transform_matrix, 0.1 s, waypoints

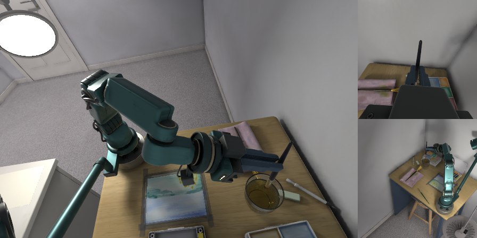R 409 -244 999, 87 0 -50, 0 -100 1, 8. Camera 265 -400 1350, -7 66 -75, 98 -8 -16
matrix: 0.495 0.002 0.869 0.409 0.008 -1.000 -0.002 -0.244 0.869 0.008 -0.495 0.999; gripper: 0.008

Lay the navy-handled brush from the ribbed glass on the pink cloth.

matrix: 0.519 0.113 0.847 0.409 0.096 -0.993 0.074 -0.236 0.850 0.043 -0.526 1.026; gripper: 0.000
